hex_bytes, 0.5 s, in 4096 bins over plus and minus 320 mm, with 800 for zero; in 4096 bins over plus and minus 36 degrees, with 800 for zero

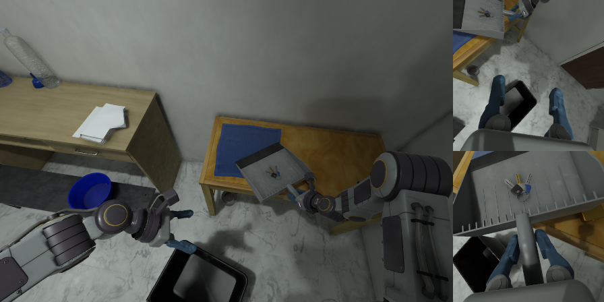R 259 705 252, -29 80 53, 88 0 47, 21. L -93 494 85, 72 69 1, 21 -21 -96, 72. Base. Camera 1430, 0 84 54, 100 0 0

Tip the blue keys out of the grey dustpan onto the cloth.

7FE7FE7FD800800800FFF8008008008008008000008007F97FC
